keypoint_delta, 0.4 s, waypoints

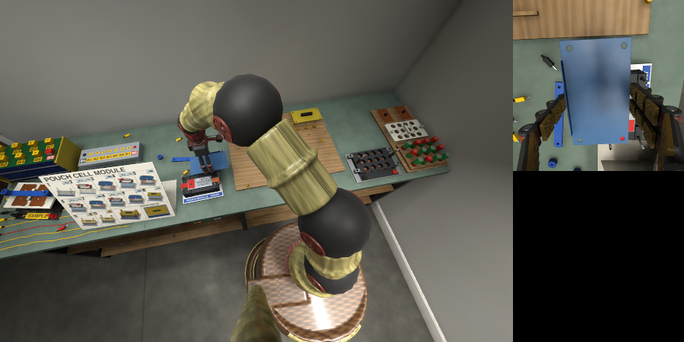R -220 796 449, 0 100 1, 21 1 -98, 93. Camera 942, 0 89 45, 100 0 0

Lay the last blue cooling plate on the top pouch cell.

R451513438501502488497500507
